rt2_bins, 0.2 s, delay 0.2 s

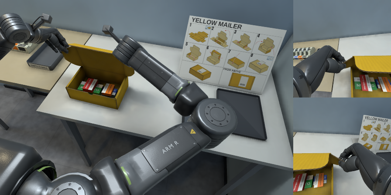R 578 -143 189, 19 39 -90, 91 -42 1, 0, tips 16 43 122, 21 56 125, 4 57 124, -12 54 122, -27 55 109. L 583 144 189, 17 -40 -90, -93 -37 -1, 0, tips 15 -41 124, 21 -54 126, 4 -54 125, -12 -52 121, -27 -51 109. Base. Camera -1 -347 712, 62 14 -77, 25 -97 3

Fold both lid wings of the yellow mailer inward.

0 124 134 128 135 123 102 255 128 128 128 128 127 128 128 128 128 128 128 128 128 128 128 124 123 128 120 124 154 255 128 128 128 128 129 127 128 128 128 128 127 128 128 128 128 128 128 128
